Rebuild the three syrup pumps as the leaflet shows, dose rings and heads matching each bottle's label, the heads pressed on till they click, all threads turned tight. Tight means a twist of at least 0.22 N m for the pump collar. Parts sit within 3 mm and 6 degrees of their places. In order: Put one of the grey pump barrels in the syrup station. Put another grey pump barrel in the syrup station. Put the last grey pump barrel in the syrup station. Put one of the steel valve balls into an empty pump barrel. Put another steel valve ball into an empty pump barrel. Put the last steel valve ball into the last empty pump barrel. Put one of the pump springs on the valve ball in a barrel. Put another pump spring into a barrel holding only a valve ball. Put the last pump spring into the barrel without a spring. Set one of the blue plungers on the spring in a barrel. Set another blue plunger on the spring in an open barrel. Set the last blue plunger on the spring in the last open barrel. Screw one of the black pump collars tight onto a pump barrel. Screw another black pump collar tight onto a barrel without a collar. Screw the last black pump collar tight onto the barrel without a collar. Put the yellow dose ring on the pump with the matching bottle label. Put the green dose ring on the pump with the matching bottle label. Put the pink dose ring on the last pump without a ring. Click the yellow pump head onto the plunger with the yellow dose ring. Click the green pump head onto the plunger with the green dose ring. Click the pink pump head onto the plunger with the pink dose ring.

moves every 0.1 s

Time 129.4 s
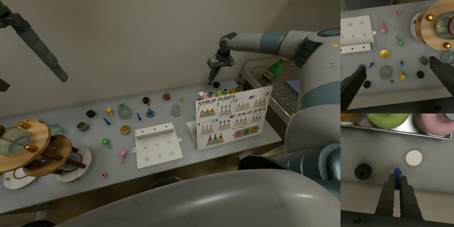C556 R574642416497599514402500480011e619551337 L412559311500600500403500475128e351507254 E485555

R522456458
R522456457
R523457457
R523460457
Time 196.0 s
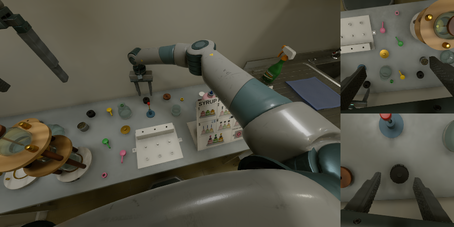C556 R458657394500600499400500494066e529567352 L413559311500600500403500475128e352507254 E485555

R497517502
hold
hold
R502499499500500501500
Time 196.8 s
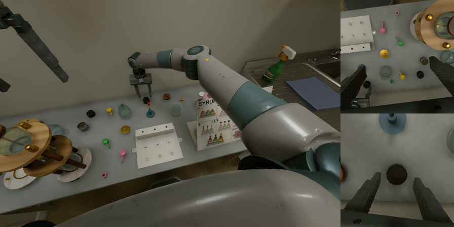C556 R457662395500600500401500489066e527570351 L413559311500600500403500475128e351507254 E485555

R500527499
R500525499
R501520499
R502515499
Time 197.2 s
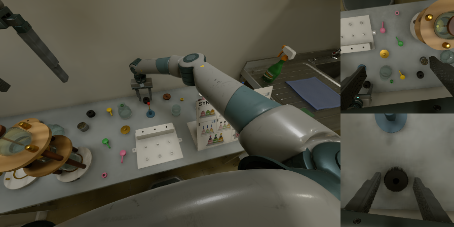C556 R457672395500600499401500489066e524576349 L413559311500600500403500475128e352507254 E485555

R502509499
hold
hold
hold
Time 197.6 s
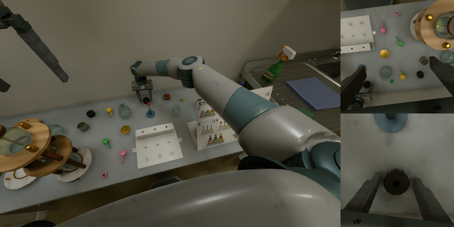C556 R457674395500600500401500489066e523578348 L413559311500600500403500475128e351507254 E485555

R501499499500500500475
hold
hold
hold
hold
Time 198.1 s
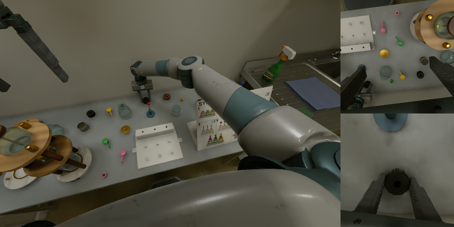C556 R457674395500600500401500489047e523578348 L413559311500600500403500475128e352507254 E485555

R502499499500500500493
R502499499500500500504
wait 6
R503499498
hold
hold
hold
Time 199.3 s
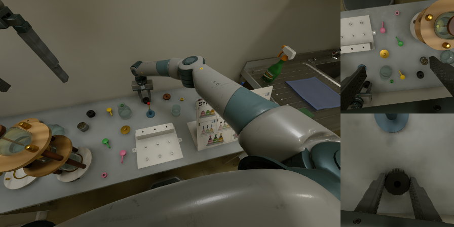C556 R458674395500600500401500489047e524578348 L413559311500600500403500475128e352507254 E485555

hold
R506486499500499500500
R513473499
R529463500500497500500
R545463499500496500500e553469517
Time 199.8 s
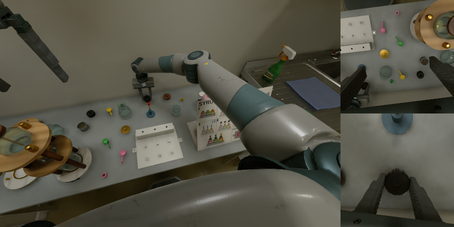C556 R460669395500600500401500488047e530573351 L413559311500600500403500475128e352507254 E485555

R557466499500496500500
R562469499499496500500
R564472499499495500500
R564473499499495500500
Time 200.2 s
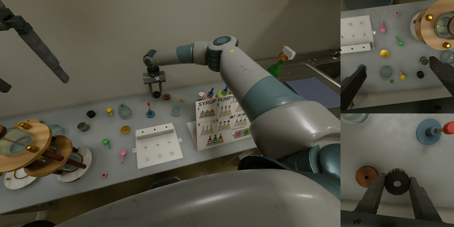C556 R480658395500600501402500482047e552563356 L413560311500600500403500475128e351507254 E485555

R565474499499495500500
R565474498499495500500
R565474499499495500500
R565474499499495500500e555481491 Le501501503
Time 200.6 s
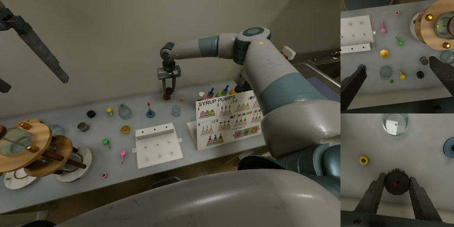C556 R502649395499600500403500476047e575557355 L412560311500600500403500475128e351508254 E485555

R564474499500495499500
R564474499500496499500
R563474499500496499500
R564474499499495500500
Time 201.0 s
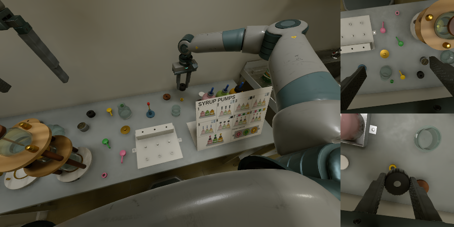C556 R524640395500600501404500471047e594550350 L412559311500600500403500475128e351507254 E485555

R564475499499495500500
R564474499500495500500
R563474499500496500500
R563474499500495499500e541490475
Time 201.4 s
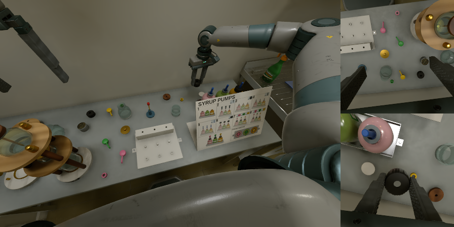C556 R545632394499600500406499465047e611547342 L412559311500600500403500475128e351508254 E485555

R563474499500495499500e537489475
R563475499500495499500e535490474
R563475499500496500500
R562477499500496500500
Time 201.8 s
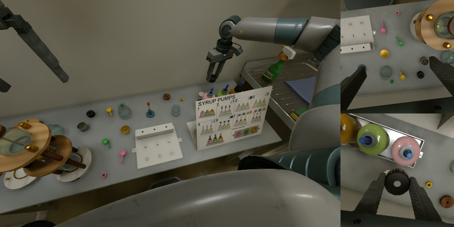C556 R567623395499600500408500460047e625543332 L412559311500600500403500475128e351507254 E485555

R558484499499496499500
R550492499500496499500
R534504499
R519513499
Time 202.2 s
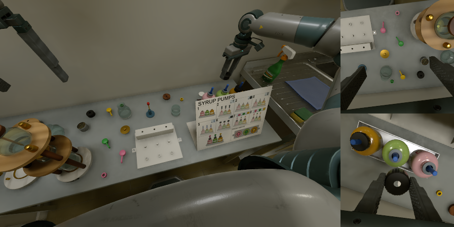C556 R584620395499600500410500456047e633544325 L412559311500600500403500475128e350507254 E485555

R507513499
hold
hold
hold
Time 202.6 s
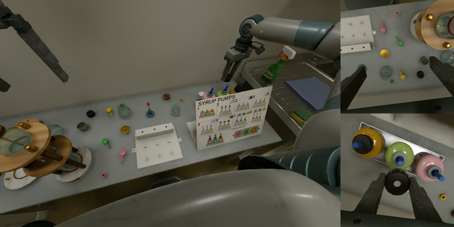C556 R586623394500600500410500456047e634546324 L412559311500600500403500475128e351507254 E485555

hold
hold
hold
R498498499
hold
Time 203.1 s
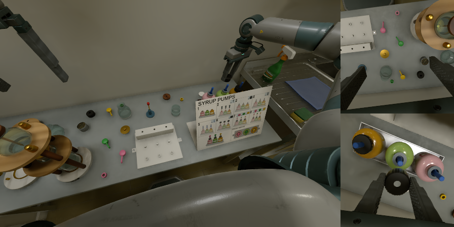C556 R586623394500600500410500456047e634546324 L412559311500600500403500475128e351507254 E485555

hold
hold
hold
R503507491
R506514485
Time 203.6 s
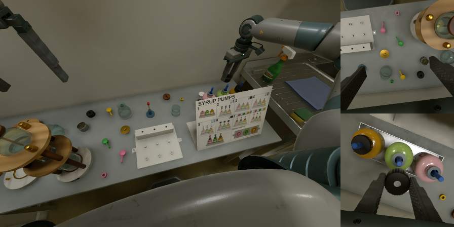C556 R586624393500600500410500456047e634546324 L412559311500600500403500475128e351507254 E485555

R508519481
R507518482
R505516487e505504495
R503514492e502502498
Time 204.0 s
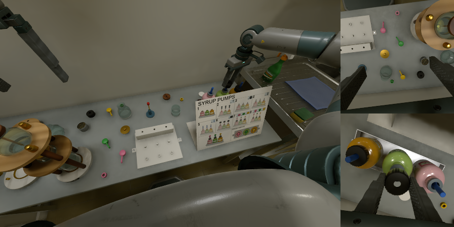C556 R588631388500600500410500456047e637549320 L412559311500600500403500475128e350508254 E485555

R502512495
R501510497
R500505498
hold
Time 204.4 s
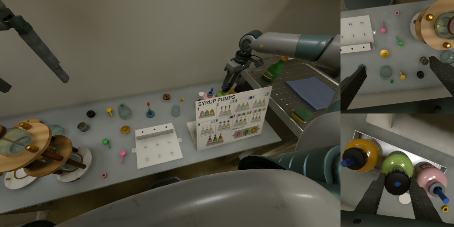C556 R589635388500600500410500456047e638549320 L412559311500600500403500475128e351508254 E485555

hold
hold
R499504499
R499509499
R500512499
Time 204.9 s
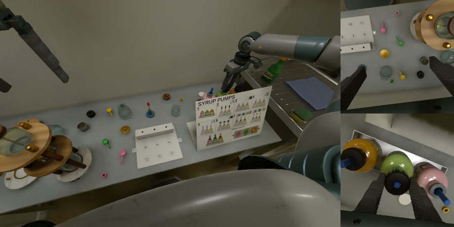C556 R589637388500600500410500456047e638550320 L412559311500600500403500475128e351508254 E485555

R500510499
R500509498
R500507498
R500506498
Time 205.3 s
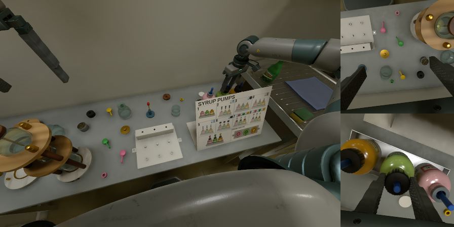C556 R589640388500600500410500456047e637551320 L412559311500600500403500475128e351508254 E485555

R500505499
R500505499
R500505499
hold
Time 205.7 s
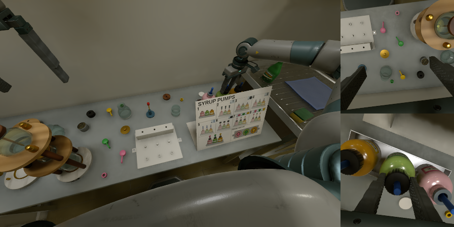C556 R589642387500600500410500456047e637552321 L412559311500600500403500475128e350508254 E485555

R499502499
hold
hold
R499501499500522500500
R499501499500545501500e497499503
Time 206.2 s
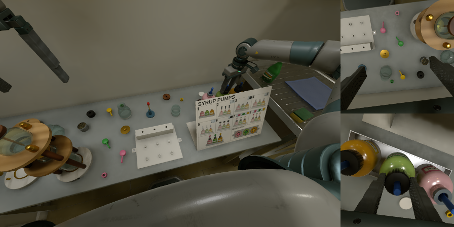C555 R589642388500600500408500461047e637552321 L412559311500600500403500475128e351508255 E485555

R499501499500563501500
R499501499500568500500
R499501499500570500500
R499501499500570500500
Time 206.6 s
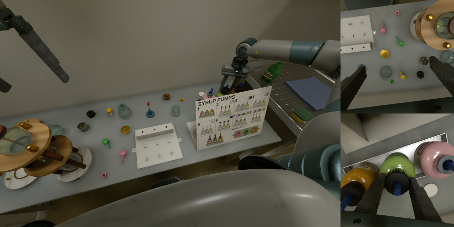C555 R589642388500600500406500534047e637552321 L412559311500600500403500475128e351508255 E485555

R499501499501571500500e498500502
R499501499501571500500
R499501499500571500500
R499501499500570500500e497500503
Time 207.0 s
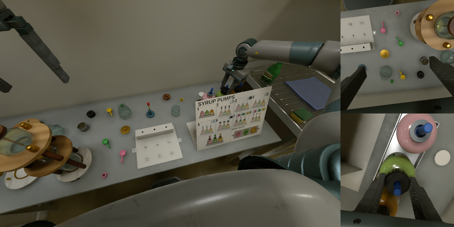C555 R589643388500600500461500592047e637552321 L412560311500600500403500475128e350508255 E485555

R499501499501570500500
R499501500500570500500
R499501500500571500500e497500503
R499501500500571500500
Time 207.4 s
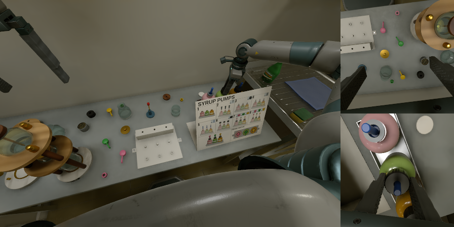C555 R589643388500600500541500591047e637552321 L412560311500600500403500475128e350508255 E485555

R499501500500571500500
R499501500500571500500e497500503
R499501500500570500500
R499501500500570500500
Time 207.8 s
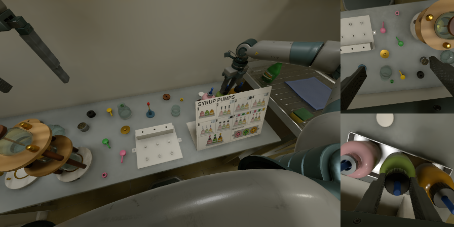C555 R589643388500600500595500532047e637552321 L412560311500600500403500475128e350508255 E485555

R499501500500570500500e497500503
R499501500500571500500
R499501500500571500500
R499501500500571500500e497499503
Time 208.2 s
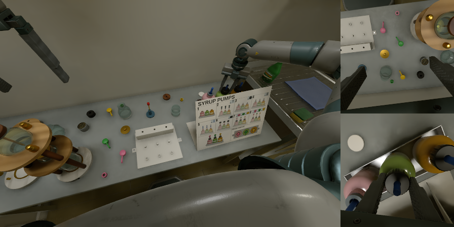C555 R589643388500600500588500452047e637552321 L412559311500600500403500475128e351508255 E485555

R500501500500571500500
R500501500499570500500
R500501500499570500500
R499501500499570500500e496500504
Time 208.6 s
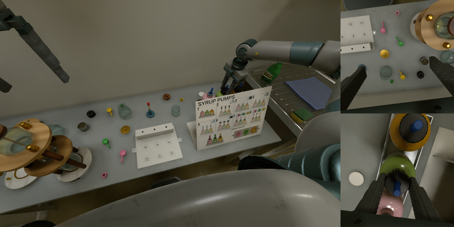C555 R589643388500600500525500403047e637552321 L412560311500600500403500475128e351508255 E485555

R499501499499571500500
R499501499500567500500
R499501499500548500500
hold
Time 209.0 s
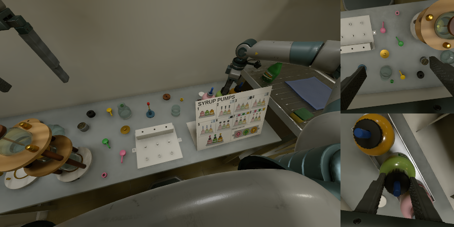C555 R589643388500600500452501412047e637552321 L412559311500600500403500475128e351508255 E485555

R499501499500510501500
hold
hold
hold
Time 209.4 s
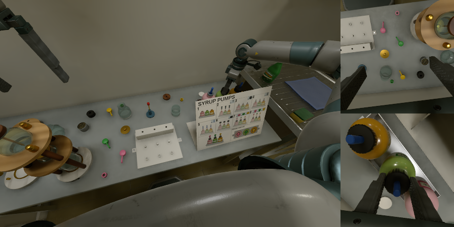C555 R589643388500600500444500417047e637552321 L412559311500600500403500475128e351508255 E485555

R499501499500500500515
hold
hold
R500499499
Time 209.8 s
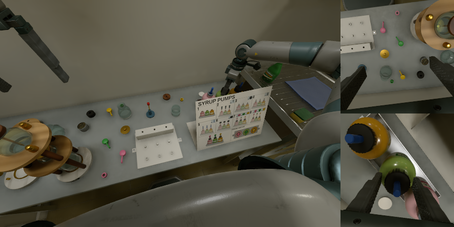C556 R589644387500600500444501417062e637552321 L412559311500600500403500475128e351508254 E485555

R500498499500488501500
R500498499500466501500e497498503
R500498499500446500500
R500498499500434500500
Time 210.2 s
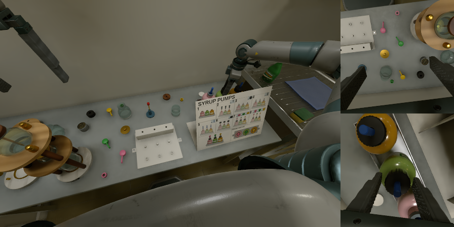C556 R589643388500600500473500404062e637552321 L412559311500600500403500475128e350508254 E485555

R500499499500431500500
R500499499500430500500e497500503
R500499499500430500500
R499498499501430500500
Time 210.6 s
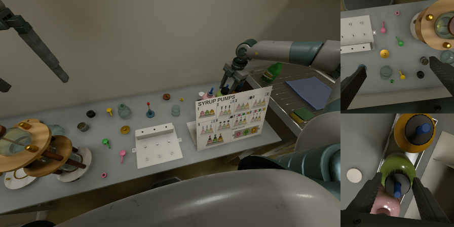C556 R589643388500600500552500414062e637552321 L412559311500600500403500475128e351507254 E485555

R499498498501430500500
R499499498500430500500e497499503
R500499499500430500500
R500499499500430500500
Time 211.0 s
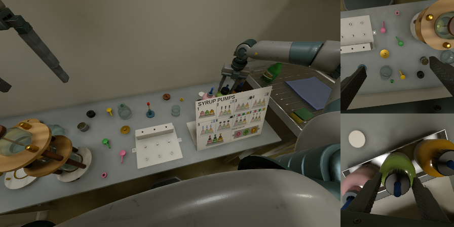C556 R589643387500600500595500470062e637552321 L412559311500600500403500475128e350507254 E485555

R500499499500430500500
R500498499500429500500e498500502
R500498499500429500500
R499498499500430501500
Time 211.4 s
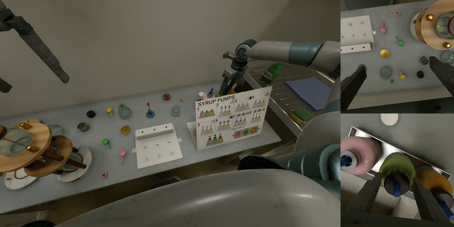C556 R589644388500600500581500559062e637552321 L412560311500600500403500475128e350508254 E485555

R499499499500430501500e498499501
R500499499500430500500
R500498499501430500500
R500498498500430500500
